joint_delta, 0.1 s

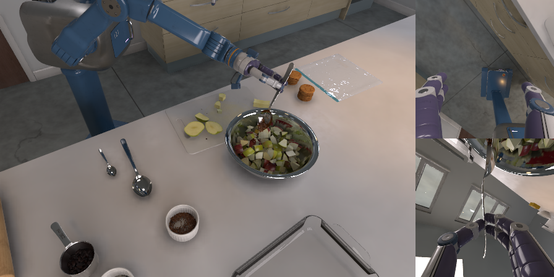R joints 136 2 69 -121 -30 6, 850 -346 261, 89 -44 -13, 32 79 -51, 0, tips 0 -7 144, 12 6 146, -12 6 146. L joints 161 0 73 0 -88 90, 547 225 262, 0 0 -100, 0 -100 0, 126, tips 0 75 145, 12 -74 147, -12 -74 147. Torso joints 648. Camera 793 -1002 736, -14 65 -75, 97 23 1

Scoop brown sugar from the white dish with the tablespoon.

R519518531456486626500t500528482i500474484m500474485
